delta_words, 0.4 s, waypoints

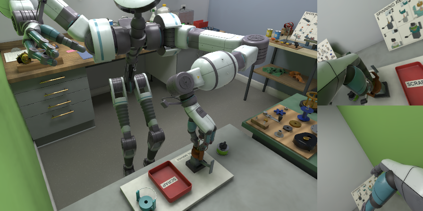R -263 218 625, 89 38 -26, -20 -19 -96, 119, tips 21 -14 152, 30 130 154, 6 130 155. L 156 605 648, -1 100 -2, -80 0 60, 0, tips 17 -46 152, 24 -70 155, 9 -54 87. Base. Camera 735, 0 54 84, 100 0 0

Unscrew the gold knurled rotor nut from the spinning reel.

R right 1 near 2 tipaway 0t500500500i500500500m500500500 L left 1 up 8 tipaway 1 cw 4 tipright 1 open 4t505506501i499495500m500500506 B500500500
